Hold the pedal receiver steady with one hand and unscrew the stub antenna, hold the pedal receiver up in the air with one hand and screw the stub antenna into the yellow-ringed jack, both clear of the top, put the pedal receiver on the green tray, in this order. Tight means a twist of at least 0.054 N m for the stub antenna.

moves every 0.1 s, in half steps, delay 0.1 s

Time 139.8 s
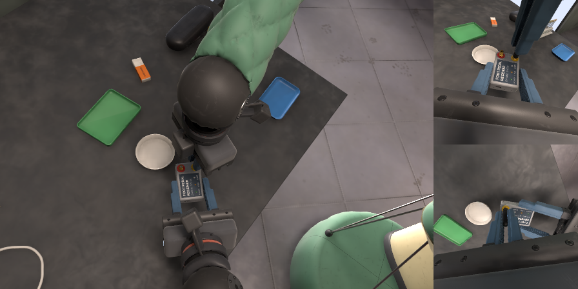C563 R512646311500600500541500409008e578546411 L510654304486541590599500515044e577615144

R502496500500614500500
R502496500500614500500
R502496498500616502500
R503496497500612502500
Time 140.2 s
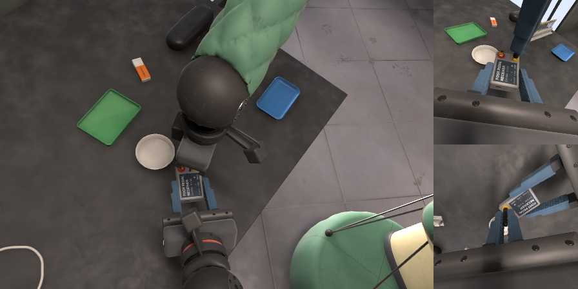C563 R512646311500600500461500408008e581536403 L510654304487541590599500515044e577615144

R503496497500614500504
R502496500500610500500e495484468
R502496500500598500500e478528513
R502498502498580500500e466556542
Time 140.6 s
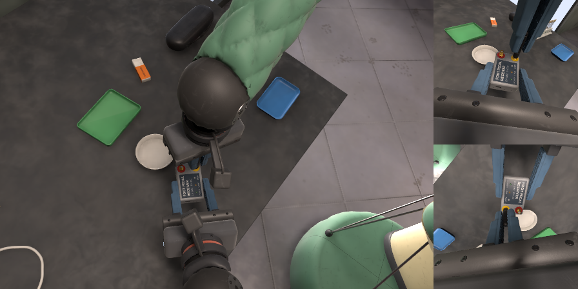C563 R512646311500600501407500463008e585526394 L510653304486541590599500515044e577615144

R500498502498564502500e466558542
R502498500500550502500e468552532
R503496495500536500500e472546522
R503496495500522500500e475540518
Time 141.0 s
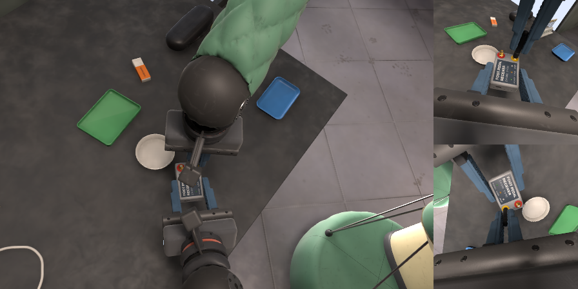C563 R512646312500600500400500505008e582536403 L509654304486541590599500515044e577615145

R502496498500514500500e477536515
R502498500500508500500
Re484516499
hold
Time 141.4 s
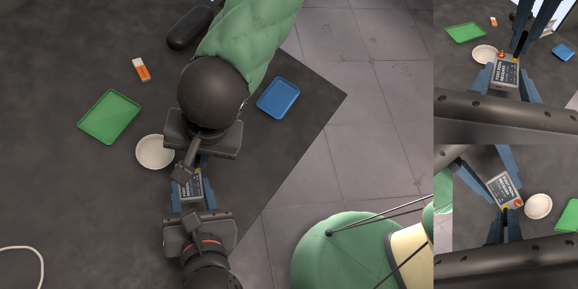C563 R512646311500600500401500514008e580541407 L509654304486541590599500515044e577615144

hold
R502496498500500502518
hold
hold
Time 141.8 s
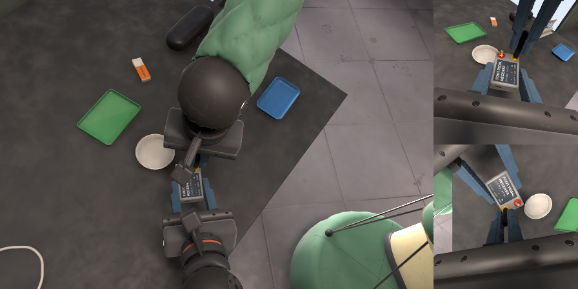C563 R512646311500600500401500513008e579542407 L509653304486541590599500515044e577615144

hold
R504496499
R504478499
R504452499
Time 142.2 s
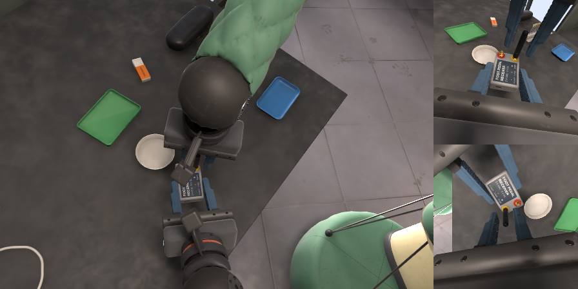C563 R512646311499600500401499514026e580541407 L509654304486541590599500515044e577615144

R507424505500496500500
R517412515500488500500 L502496500
R529422529500478500500e527508539 L488496513500504500500
R536446541500468500500 L470494531500508500500
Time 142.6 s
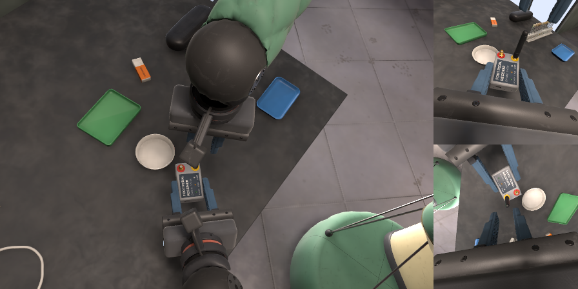C563 R514631313499600500400499508026e585538411 L509653304487541590599500515044e577615144

R539464549500464500500 L448494552500512500500
R539466549502464500500 L433494568500516500500
R539468541502466500500 L426492573500518500500
R534472534502472500500 L426490573502518502500
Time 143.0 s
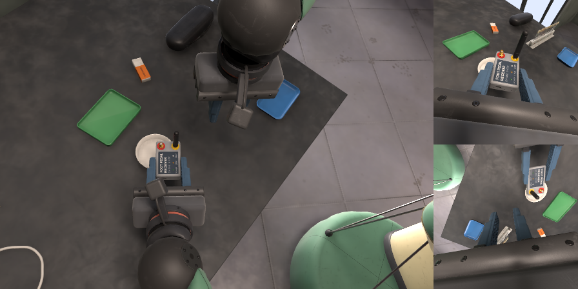C563 R521623324499600500401499483026e594543423 L497653316496541591600499505044e569624157

R526478525500478500500 L424490574502518502500e453546631
R520484518500486498500 L424494576500518500500e457534642
R510492510500492498500 L426500575500516500500e463528649
L426510575500516500500e470528662
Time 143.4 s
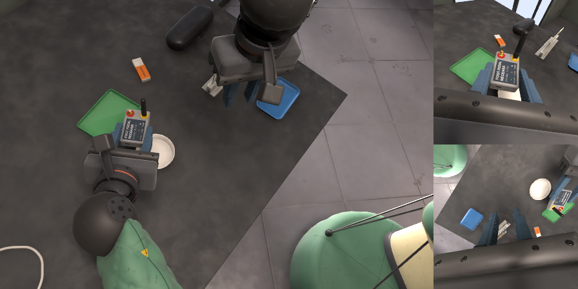C563 R526620329500600500405499469026e599547431 L481652331509541591600499491044e560632182

R503496497 L436522563500514502500e476522655
L451526547500510502500
L466526534500508502500
L478518523
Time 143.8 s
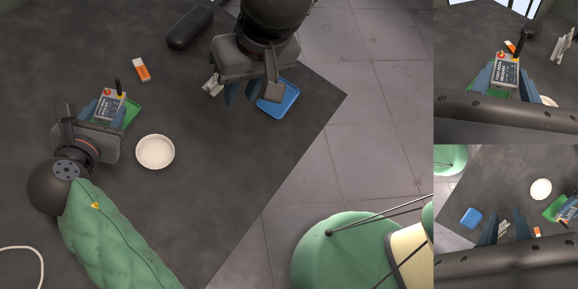C563 R526620329500600500405500468026e599547431 L468658344518541590598499481044e555636209

L488508511500502500500
L497500503
hold
hold
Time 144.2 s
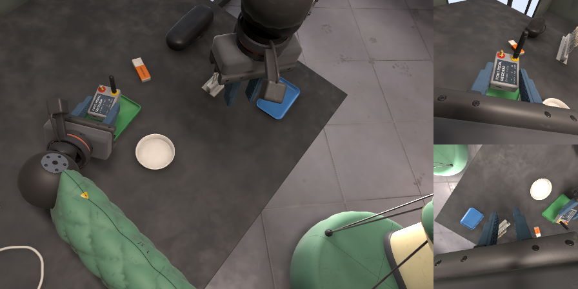C563 R526620329500600500405500468026e599547431 L466660347520540589598499479044e555637218

L504496499
hold
R502498500 L504506499
L503516497500500502500
L505528497
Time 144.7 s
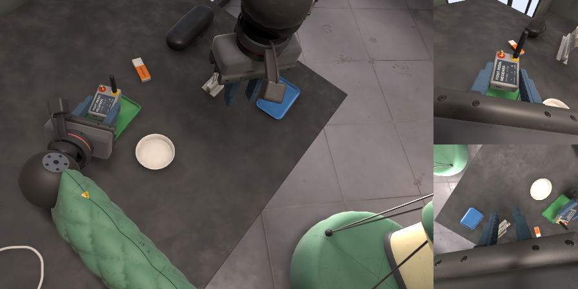C563 R526620329500600500405500468026e599547431 L466661347520541589598499479044e555638218

L503532497
L504530499
L504524499
L504514499
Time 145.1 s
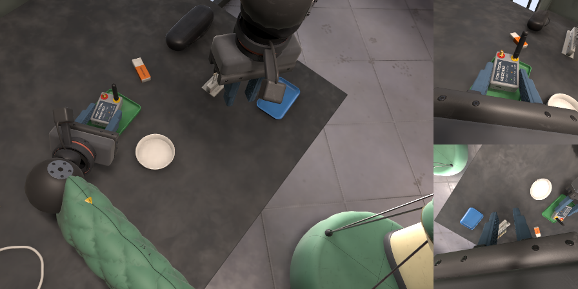C563 R526620329500600500405500468026e599547431 L466667347519541589598500479044e556642219

L503506497
L503500497
hold
hold
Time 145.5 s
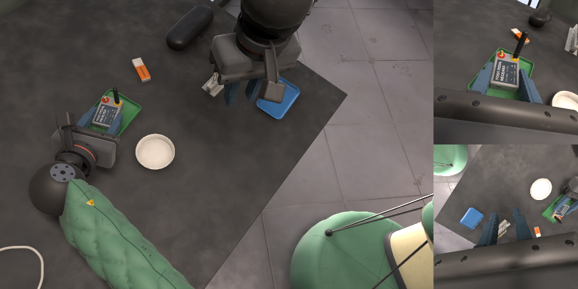C563 R526620329500600500405500468026e599547431 L466670346519540589598500479044e556643219

L502498500500502500510
L502498500500502500508
hold
hold
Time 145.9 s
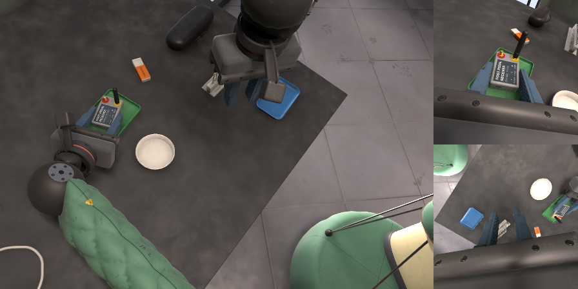C563 R526620329500600500405500468026e599547431 L466670346520540589598500478052e556643219

hold
hold
L503490495
L502478489
L500462482
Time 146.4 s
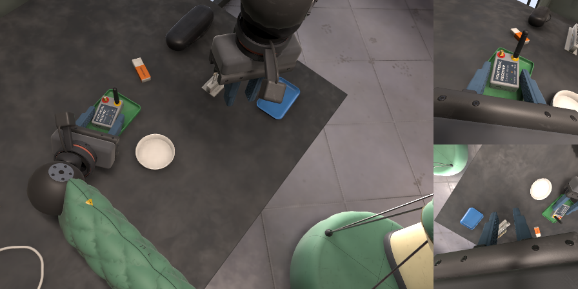C563 R526620329500600500405500468026e599547431 L466670346520540589598500478052e556643219

L498446474
L497438468
L494438464
L494440464
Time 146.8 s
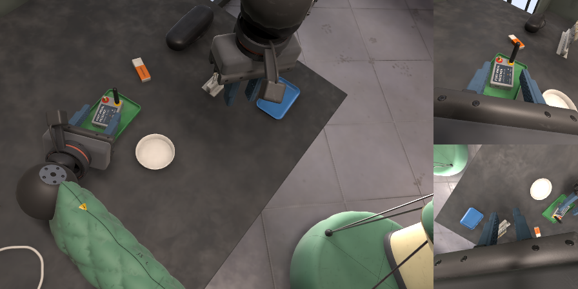C563 R526620329500600500405500468026e599547431 L465661342520541589598500478052e555639215

L498448470
L499460476
L498466482
L499476488
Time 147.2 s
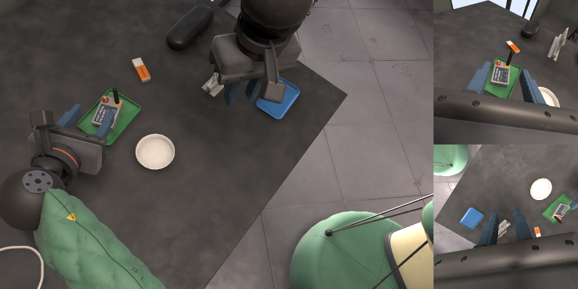C563 R526620329500600500405500468026e599547431 L464651336520541589598500478052e555633210

hold
hold
hold
L503496497
